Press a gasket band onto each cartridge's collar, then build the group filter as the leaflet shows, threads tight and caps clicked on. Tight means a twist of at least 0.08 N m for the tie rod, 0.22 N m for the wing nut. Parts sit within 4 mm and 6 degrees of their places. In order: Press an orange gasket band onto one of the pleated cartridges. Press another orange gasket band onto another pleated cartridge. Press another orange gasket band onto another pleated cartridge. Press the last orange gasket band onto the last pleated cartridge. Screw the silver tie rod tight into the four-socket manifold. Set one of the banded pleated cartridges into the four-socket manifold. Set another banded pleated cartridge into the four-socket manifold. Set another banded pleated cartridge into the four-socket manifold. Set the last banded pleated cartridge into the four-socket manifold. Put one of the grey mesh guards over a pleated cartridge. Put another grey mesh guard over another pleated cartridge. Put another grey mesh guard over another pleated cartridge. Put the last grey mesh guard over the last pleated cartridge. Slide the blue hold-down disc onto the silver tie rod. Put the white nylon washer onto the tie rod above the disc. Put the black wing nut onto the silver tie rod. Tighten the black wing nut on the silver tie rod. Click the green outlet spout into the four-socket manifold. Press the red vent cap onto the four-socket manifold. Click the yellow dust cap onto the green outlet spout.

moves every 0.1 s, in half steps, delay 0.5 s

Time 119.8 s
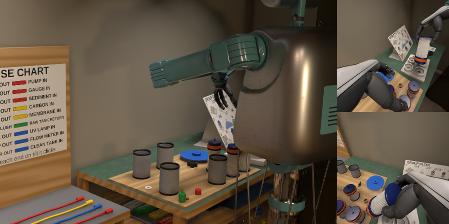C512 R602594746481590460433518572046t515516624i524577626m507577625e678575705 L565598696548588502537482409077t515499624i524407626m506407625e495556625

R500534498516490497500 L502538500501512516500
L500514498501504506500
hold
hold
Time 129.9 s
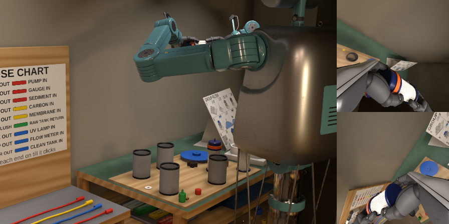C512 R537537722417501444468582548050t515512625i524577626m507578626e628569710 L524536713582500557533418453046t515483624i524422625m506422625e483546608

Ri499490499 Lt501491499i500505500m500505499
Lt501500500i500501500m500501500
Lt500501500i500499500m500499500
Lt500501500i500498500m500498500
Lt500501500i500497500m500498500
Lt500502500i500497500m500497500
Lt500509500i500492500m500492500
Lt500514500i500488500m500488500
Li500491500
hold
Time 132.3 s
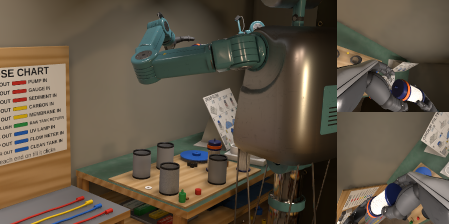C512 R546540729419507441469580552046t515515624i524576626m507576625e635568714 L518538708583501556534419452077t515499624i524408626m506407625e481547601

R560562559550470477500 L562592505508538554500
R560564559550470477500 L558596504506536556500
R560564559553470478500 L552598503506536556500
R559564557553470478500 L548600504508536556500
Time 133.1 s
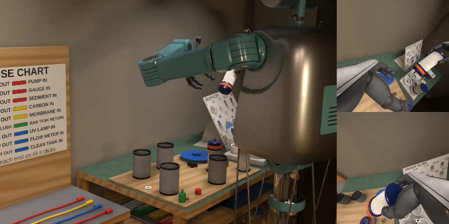C512 R573568755459572444460541582046t515515624i524576626m507576625e651560719 L539572707581556519549454426077t515499624i524408626m506407625e487552613

R540594534537480484500 L523610501508536554500e540526532
R533602530523488491500 L518608498507536552500e541528530
R524606524511494495500 L512590497506530544500
R518604515 L506566499505522532500
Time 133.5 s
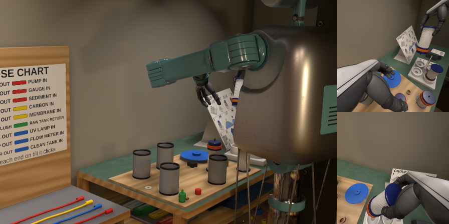C512 R588584769485595473445515582046t515515624i524576626m507576625e660562718 L548598707551586502539479410077t515499624i524408626m506407625e493555622

R510586506 L502534500503510516500
R505562503
R500534500 L498500500500500500500
hold
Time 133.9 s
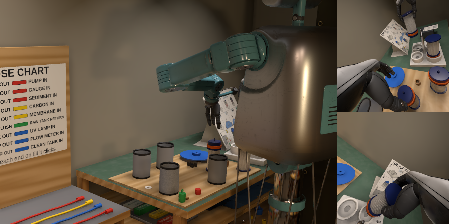C512 R597601777499600497434502575046t515515624i524576626m507576625e668567714 L551618707519598498521494402077t515499624i524408626m506407625e501560629

hold
hold
hold
hold
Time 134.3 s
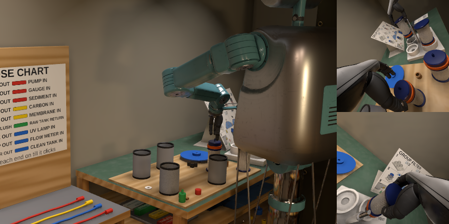C512 R600622780500600500433500574046t515515624i524576626m507576625e667573710 L552630707500600500509500400077t515499624i524408626m506407625e505563631

hold
R500516500500500502500
R498532498501500504500
R500540498
R500536498
R500528500
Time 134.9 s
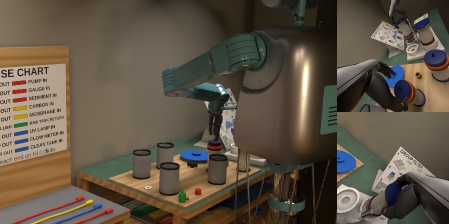C512 R600624780500600500433500574046t515515624i524576626m507576625e666574710 L552630707500600500509500400077t515499624i524408626m506407625e505563631

R500522500
R500518500
R500514498
R500508500
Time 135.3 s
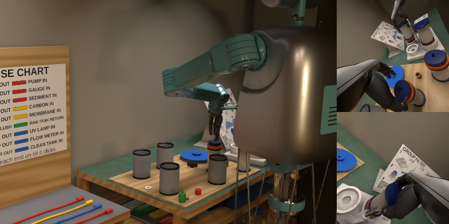C512 R600629780499600500433499574046t515515624i524576626m507576625e665575709 L552630707500600500509500400077t515499624i524408626m506407625e505563631

hold
hold
R500500500t501514498i499493499m499492498 L500522500
Rt500505500i500498500m500497500 L502546500
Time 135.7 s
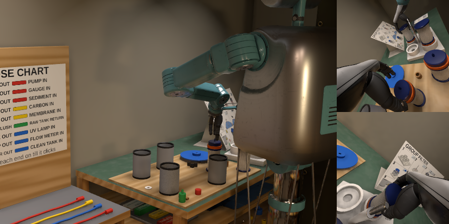C512 R600634780498600500433499574046t515515624i524576626m507576625e664577708 L552630707500600500509500400077t515499624i524408626m506407625e505563631

R500498500t500499500i500501500m500501500 L502564498
Rt500499500i500501500 L500568500e522530499
Rt500498500i500502500m500502500 L500564500
Rt500498500i500502500m500502500 L500552500
Rt500495500i500507500m500507500 L500530498
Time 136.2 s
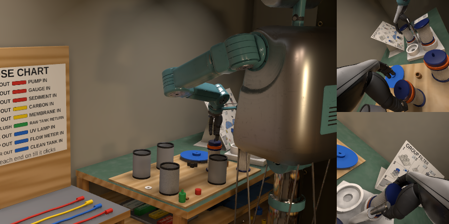C512 R600635780499600500433499574046t515515624i524576626m507576625e664577708 L551631707500600500509500400077t515499624i524408626m506407625e505564630

Rt500490500i500511500m500511500
Ri500511500m500511500
L500500500t500497500i500502500m501503500
Lt500491500i500507500m501508500
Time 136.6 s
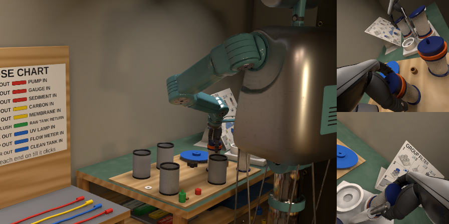C512 R600635780499600500433499574050t515513624i524578626m507578625e664577708 L552643707500600499509499400077t515499624i524408626m506407625e510570630

Lt500487500i500511500m500512500
Lt500488500i500511500m500512500
Lt500489500i500511500m500511500
Lt500498500i500501500m500501500
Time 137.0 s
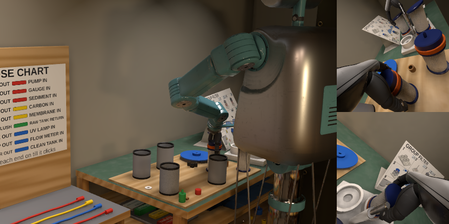C512 R600635780499600500433499574069t515505624i524588626m507588626e664577708 L552649707500600500509500400077t515499624i524408626m506407625e511572629

Lt501492499i499502499m500503499
Lt501485498i499505499m500506498
R500496500 Lt501483497i499508499m500509498
R500478500 Lt501483497i499510499m500511498
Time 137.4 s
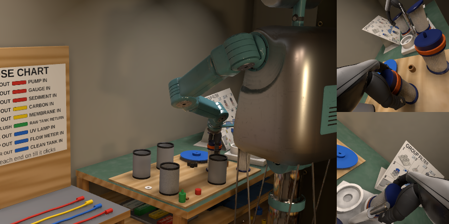C512 R600635780499600500433499574074t515502624i524591626m507591626e664577708 L552649707500600500509500400055t515488624i524418626m506418626e511572629

R500456500 Lt501483497i499510499
R500446500
R500450500
R500470500
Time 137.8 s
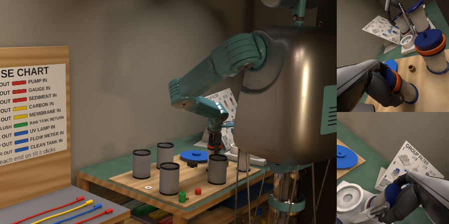C512 R600635780499600500433499574074t515502624i524591626m507591626e664577708 L552649707500600500509500400048t516483624i524421625m506421625e511572629

R500490500
hold
hold
R500500500
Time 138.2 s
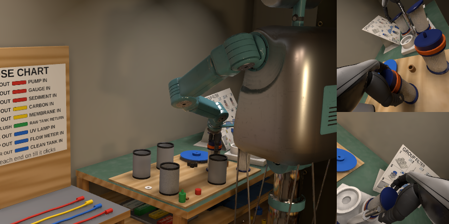C512 R600627779499600501433499574074t515502624i524591626m507591626e666575709 L552649707500600500509500400046t516483624i524422625m507422625e511572629

hold
hold
L500474500499498496500
R500496500498500500500t500499500i499502500m500502500 L498446500498494490500
R500470500489506505500 L494416501497482476500e462464494
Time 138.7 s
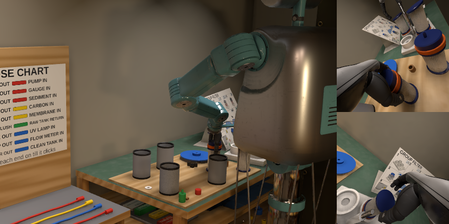C512 R600624780499600500433499574074t515502624i524591626m507591626e667574710 L552649707500600500509500400046t516483624i524422625m507422625e511572629

R498440500477512509500 L490400502496472462500t500482497e454460486
R493412497468518515500 L484390503494468454500e452460478
R488398492463520516500 L482390504493468450500e456466475
R480394484459522517500 L480390502493468450500e459468472
R472398475459522517500 L478392503494468452500e463472471
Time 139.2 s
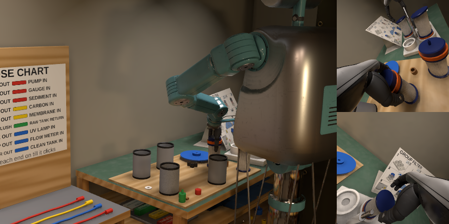C512 R600623780498600500433499574074t515502624i524591626m507591626e667574710 L552644707503600499511499401046t516483624i524422625m507422625e509570629

R465404469459524517500 L474392504494468452500e467474472
R459410462459524517500 L470394503494468452500e469476472
R451416455459522517500 L466396503494466452500e473478471
R448424450459522517500 L466398503493466450500e476480473
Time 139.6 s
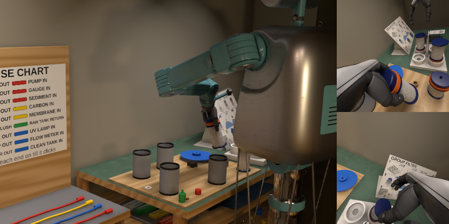C512 R598604778486596477443511581077t515501624i523593626m507593626e665568714 L550619707537593500532487406046t515483624i524422625m507422626e499563625

R443430445459522519500 L464398506493468450500
R440434441459522519500 L462400506494468452500
R440436440457522518500 L460402505494468452500
R440436440457522518500 L458402505494468452500
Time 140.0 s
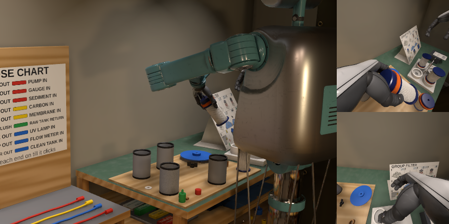C512 R589584770468583454455529584077t515501624i523593626m507593626e660562718 L545596708566575508546469416046t514483624i524422625m507422626e492557619

R440436440459524517500 L458402505494468452500
R440438440459524517500 L460402505494468452500
R439438438457522518500 L462404504494466452500e488478484
R437436438457522520500 L464408504494468454500e489476486
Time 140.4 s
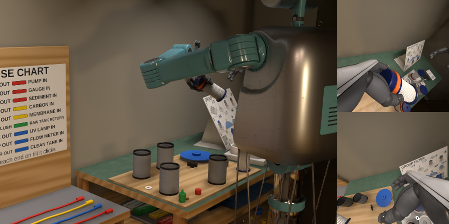C512 R578570759452565441462545580077t515501624i523593626m507593626e654561719 L539576710582552521550451428046t514483624i524422625m507422626e487553613

R437436438459522519500 L472424504496476464500e492480492
R442440439461522517500 L478446503498482474500
R452452451468518513500 L488470503499490486500
R466466465476514511500
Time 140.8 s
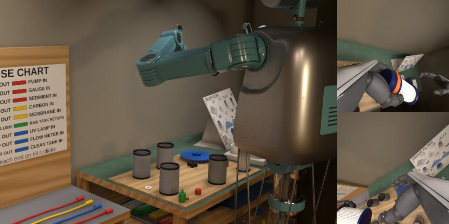C512 R563554744433535434468566568077t515501624i523593626m507593626e647563718 L530552712588520542543429444046t514483624i524422625m507422626e485550610

R482482482
hold
R500498500
R502500500498500500500
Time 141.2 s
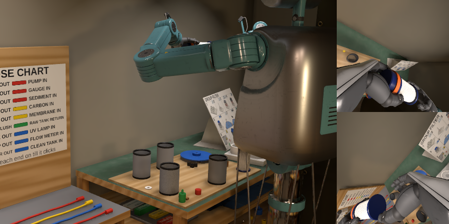C512 R550540732421508440468579552077t515501624i523593626m507593626e639567715 L524537713582501557533418453046t514483624i524422625m507422626e483546608

hold
R500500500
hold
hold
Lt502482497m499511497
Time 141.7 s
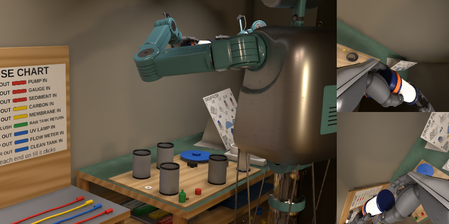C512 R547536729418500443468582547077t515501624i523593626m507593626e635568713 L524537713582501557533418453046t514483624i524422625m507422626e483546608

R495502495
R483504487
R471504480500502500500
R464502475
R466500475
R471500480
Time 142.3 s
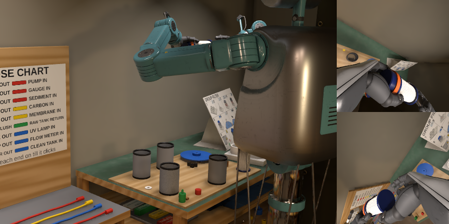C512 R547536729418500443467582547077t515501624i523593626m507593626e635568713 L524537713582501557533418453046t514483624i524422625m506422625e483546608

R481500488
R490500494
hold
hold
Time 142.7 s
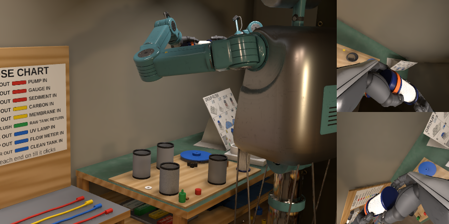C512 R541537725417500444468582547077t515501624i523593626m507593626e632569712 L524537713582501557533418453046t515483624i524422625m506422625e483546608

Rt500506500i500496500m500495500
Rt500511500i500491500m500489500
Rt500512500i500490500m500488500
Rt500511500i500490500m500488500
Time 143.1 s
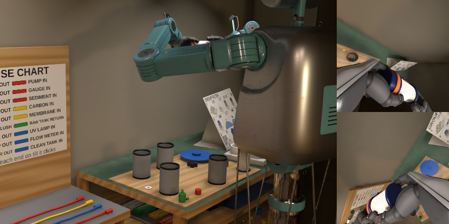C512 R537537722417500444468582547077t515501624i523593626m507593626e629569711 L524537713582501557533418453046t515483624i524422625m506422625e483546608

Rt500509500i500490500m500495500
Rt500503500i500496500m500494500
Rt500497500i500495500m500499500
Rt501505499i500497499m500496499
Rt501513498i500494499m500494498
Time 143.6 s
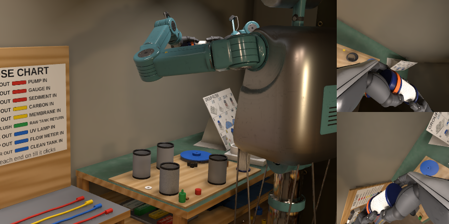C512 R537537722417500444468582547059t515510624i523585626m507584626e629569711 L524537713582501557533418453046t515483624i524422625m506422625e483546608

Rt502520497i500493499m499491498
Rt501518497
Rt501519497i499490499m500489498
hold
hold
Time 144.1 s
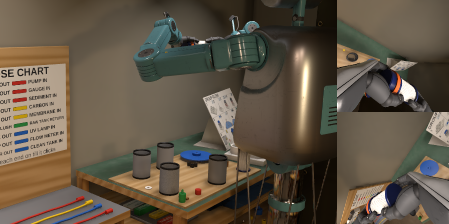C512 R537537722417500444468582547048t515514624i524577626m507578626e629569711 L524537713582501557533418453046t515483624i524422625m506422625e483546608

hold
Lt501491499i500505500m500505499
Lt500500499i500501500m500501500
Lt500501500i500499500m500499500
Lt500501500i500498500m500498500
Lt500501500i500497500m500498500
Lt500502500i500497500m500497500
Lt500508500i500492500m500492500
Lt500513500i500488500m500488500
Li500491500
Lm501495500
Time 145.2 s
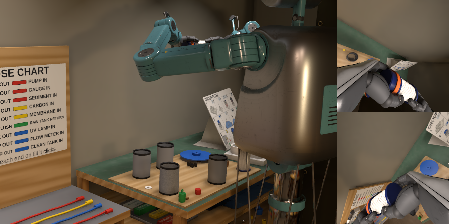C512 R537537722417500444468582547046t515516624i524577626m507577626e629569711 L524537713582501557533418453050t515485624i524420625m506421625e483546608

Lt501503500
hold
hold
hold
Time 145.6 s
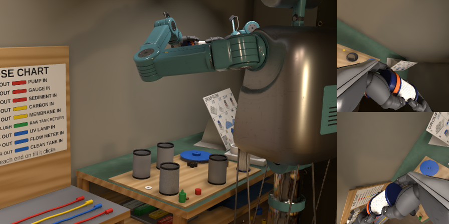C512 R537537722417500444468582547046t515516624i524577626m507577626e629569711 L524536713582501557533418453060t514490624i524415626m506415626e483546608

R519500514 L481500486
R543502529502498500500 L463500473
R567512543514494491500 L463506469
R578526548526488480500 L478512474503504503500
R585534551537484473500 L512526487508514517500
R586540549543482470500 L548542502510526528500
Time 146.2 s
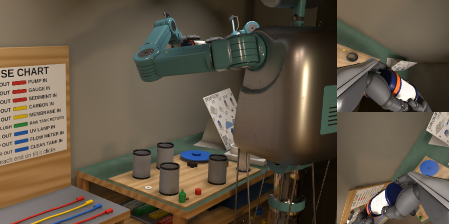C512 R537537722417500444468582547046t515516624i524577626m507577626e629569711 L524537713582501557533418453077t515500624i524408626m507408626e483546608

R586544549546480467500 L576554510514534538500
R584544547546480467500 L587560514517540541500
R584544545546480467500 L591562513518542543500
R584544545544480468500 L593562512518540545500
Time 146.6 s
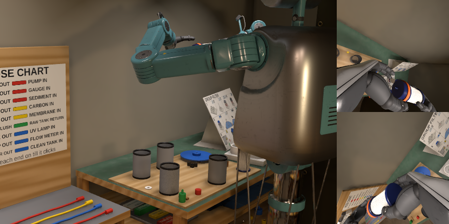C512 R549540730420511441471579554046t515516624i524577626m507577626e638567715 L518538707583501556533419452077t515500624i524408626m507408626e481547602

R584544545544480468500 L594560510518540545500
R583546543546480467500 L595560512518540545500e528502551
R583548541546480467500 L593562512518540545500e532500554
R581550542546480467500 L590566511518540543500e537502555
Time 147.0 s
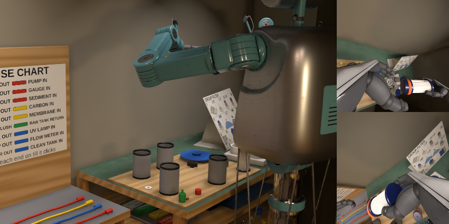C512 R568551740435547440479564574046t515516624i524577626m507577626e650561719 L531549708591518537539433436077t515500624i524408626m507408626e484551607

R576556541544482468500 L588570509518540543500
R571566536544482468500 L584576508518540545500
R566574531546480467500 L577582508520540545500
R561582528543480470500 L571588507520540543500
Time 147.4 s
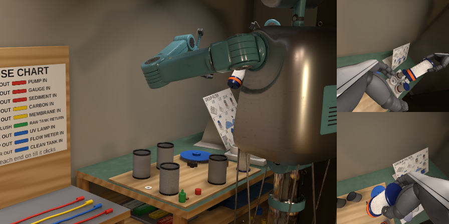C512 R586561750457577453480542588046t515516624i524577626m507577626e662558719 L551563709589544514535455418077t515500624i524408626m507408626e489553617

R553590525530486479500e559504469 L562594505518540543500
R546596523516494488500 L554600503518540545500
R537602519 L544604503518540545500e550512532
R528606514 L535606502518540545500e551514528
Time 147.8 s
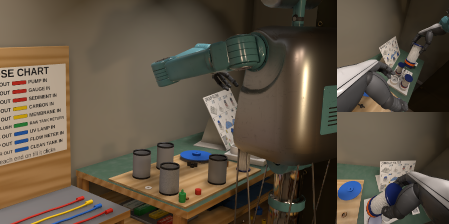C512 R601572758479594474475520595046t515516624i524577626m507577626e676558716 L567576711575567499522474406077t515500624i524408626m507408626e498554629

R519610510 L525608501518540543500e548518522
R511606506 L518606498517538541500
R504586501 L510588498516532533500e538532506
R502562500 L505562497511524524500e530534497
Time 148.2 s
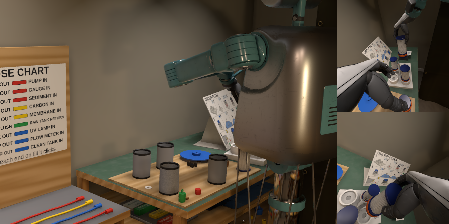C512 R616593765500600499466501594046t515516624i524577626m507577626e688559709 L581599712544589491495492400077t515500624i524408626m507408626e509557637

R500532500 L502534498507512513500e517524494
hold
L500500500
hold
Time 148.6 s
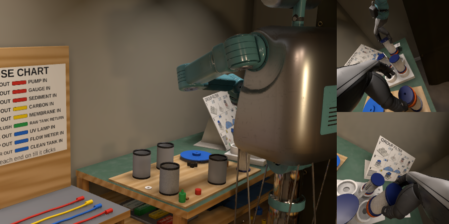C512 R620613768500600500466501594046t515516624i524577626m507577626e690565705 L585619712516599494471498404077t515500624i524408626m507408626e519561642

hold
hold
hold
hold
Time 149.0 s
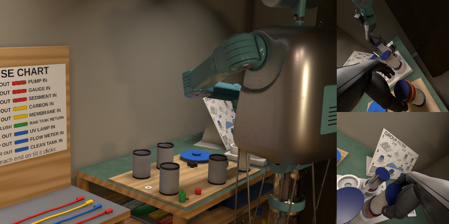C512 R620624768500600500466500594046t515516624i524577626m507577626e689568704 L586630712500600500458500409077t515500624i524408626m507408626e523565642

R500516498502500502500
R499534496504500501500
R499542496
R500536498
R500528500
R502522500
R500518500
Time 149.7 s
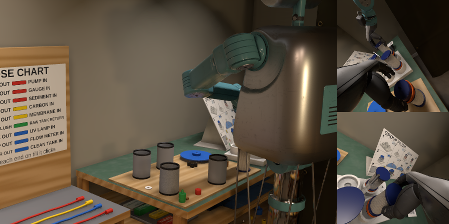C512 R620626768500600501466499594046t515516624i524577626m507577626e689568703 L586630712500600500458500409077t515500624i524408626m507408626e523565642

R500514500
R500508500t503519497i498490498m500490497
hold
hold
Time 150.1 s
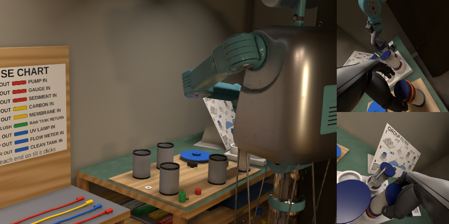C512 R620633767500600501466499594046t515516624i524577626m507577626e688572702 L586630712500600500458500409077t515500624i524408626m507408626e523565642

R500500500t501509499i499495499m500495499 L500522500e509520494
R500498500t499500500i501500500m500500501 L502544500e519542486
Rt499499500i500501500m500501500 L502562498e528556478
Rt499499500i500502500m500502500 L500568498e532550479
